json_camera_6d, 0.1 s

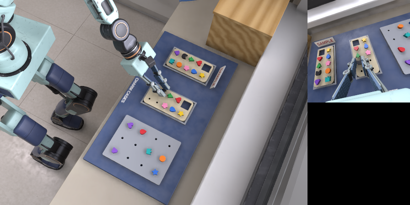R 29 -48 1167, 51 59 63, -48 80 -36, 19. Camera 1098, 2 -41 -91
{"arm": {"position": [0.029, -0.048, 1.167], "rotation": [0.716, 0.116, -0.689, -0.478, 0.800, -0.363], "gripper": 0.019}}

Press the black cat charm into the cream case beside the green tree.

{"arm": {"position": [0.028, -0.047, 1.170], "rotation": [0.716, 0.115, -0.689, -0.478, 0.800, -0.363], "gripper": 0.000}}
